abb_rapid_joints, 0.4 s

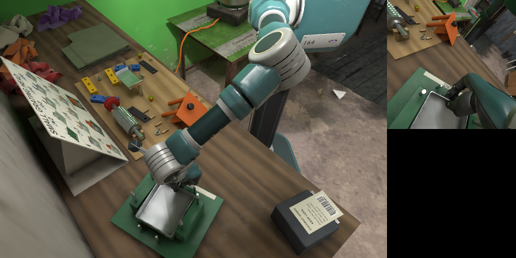R joints 102 8 127 70 50 80 -24, 462 -465 853, 17 -16 -97, -76 60 -23, 0, tips 14 38 124, 23 51 126, 7 52 125, -10 43 56, -22 42 51. Torso joints 666. Base. Camera 838 -437 1556, -64 4 -77, 8 100 -2
MoveAbsJ [101.9,8.4,126.9,70.0,50.3,80.3,-23.7], vmax, fine, tool0;
g_MoveTo 0.0;
Set_thumb [14.4,38.1,124.2];
Set_index [23.4,50.5,125.6];
Set_middle [7.0,52.1,124.7];
Set_ring [-10.3,43.0,56.2];
Set_little [-21.9,41.6,51.3];
Set_torso [666.1];
Set_base [0.0,0.0,0.0];

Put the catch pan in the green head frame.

MoveAbsJ [100.8,8.7,127.5,69.6,50.9,79.4,-23.6], vmax, fine, tool0;
Set_thumb [17.3,60.8,114.4];
Set_index [20.6,39.6,120.6];
Set_middle [5.9,44.6,120.9];
Set_ring [-10.6,42.5,55.7];
Set_little [-21.3,41.2,51.6];
